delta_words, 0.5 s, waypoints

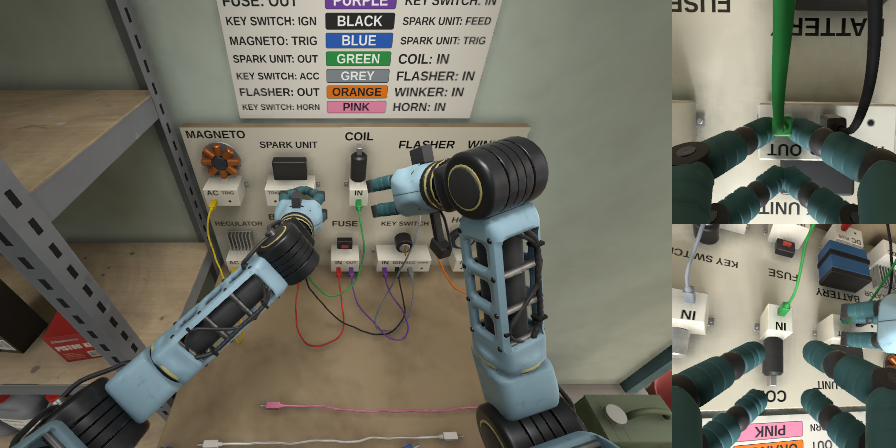R 89 301 423, -27 61 74, -94 0 -34, 23, tips 18 -19 131, 19 20 131, -19 19 131, -19 -20 131. L -65 390 530, 1 27 96, -100 0 1, 4, tips 19 9 128, 19 -11 130, -19 -4 129, -19 4 129. Base. Head 0 41. Camera 1501, 0 65 76, 100 0 0

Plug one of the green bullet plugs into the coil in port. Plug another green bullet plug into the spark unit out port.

R down 1 away 2 tipaway 0 open 1t500500500i500500500m500500500r500500500 L left 3 down 2 away 17 tipaway 1 ccw 1 close 4t500469478i500546456m500543456r500458456 B500500500 E500500
